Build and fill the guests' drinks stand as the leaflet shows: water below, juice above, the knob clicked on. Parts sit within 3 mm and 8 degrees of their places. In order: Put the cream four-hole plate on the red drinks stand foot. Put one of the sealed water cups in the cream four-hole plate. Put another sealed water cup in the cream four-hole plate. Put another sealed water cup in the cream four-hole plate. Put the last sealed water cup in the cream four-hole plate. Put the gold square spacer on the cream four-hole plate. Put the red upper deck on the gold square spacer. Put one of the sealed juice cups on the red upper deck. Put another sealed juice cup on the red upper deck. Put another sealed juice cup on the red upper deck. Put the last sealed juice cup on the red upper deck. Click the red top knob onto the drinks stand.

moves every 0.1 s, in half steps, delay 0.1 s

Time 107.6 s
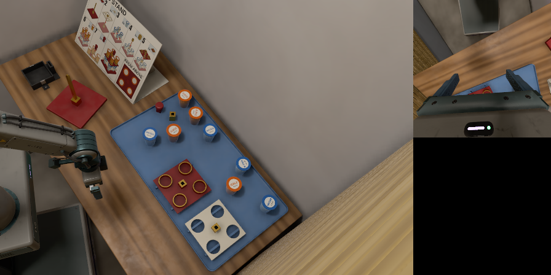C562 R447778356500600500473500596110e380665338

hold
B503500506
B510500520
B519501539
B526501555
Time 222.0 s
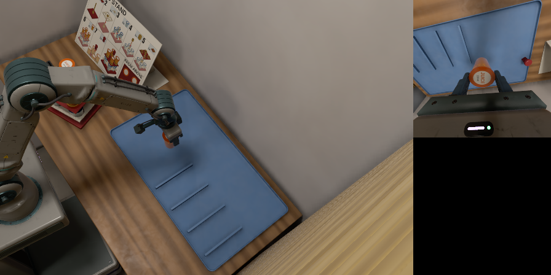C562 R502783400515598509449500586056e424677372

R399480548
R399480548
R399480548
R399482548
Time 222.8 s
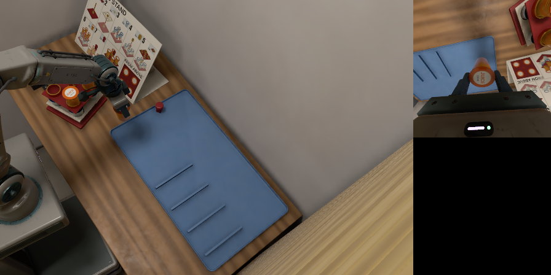C562 R460775421516598509449500586056e399668366

R399480548500502500500
R399482548
R399482548
R399482548
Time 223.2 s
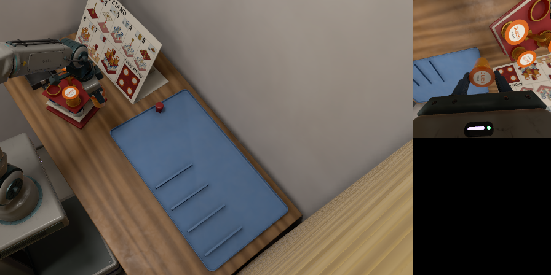C562 R439771431516598508450501587056e392666363

R401480549
R401480549
R399480548
R399484548
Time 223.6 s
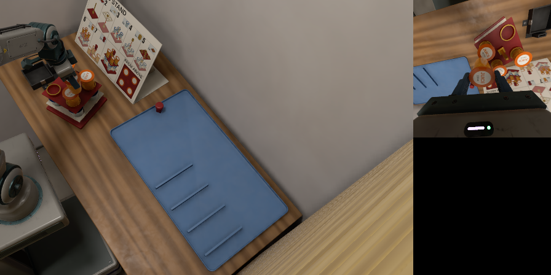C562 R418767442516598508450501587056e388666363

R402498547
R408520544
R433550532
R460572519501502503500e488514552
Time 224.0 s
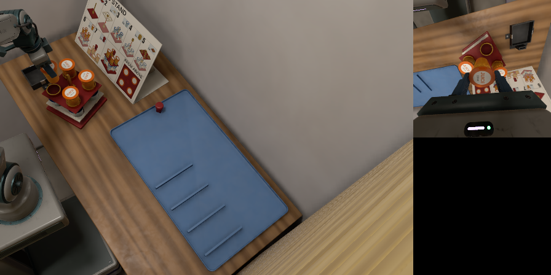C562 R398769451516598508450501587056e385667369

R485566508
R496548503
R503524499
R502510496
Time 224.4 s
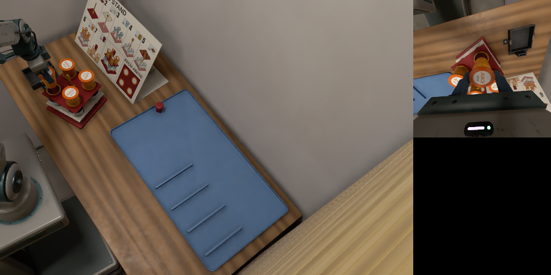C562 R395781453515599508451500587056e383669378

hold
R500498500
hold
hold
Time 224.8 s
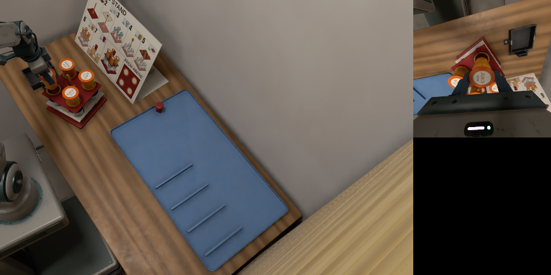C562 R395782453515598509451500587056e383670378

hold
R500514500
R500530500
R500538500
R500536500
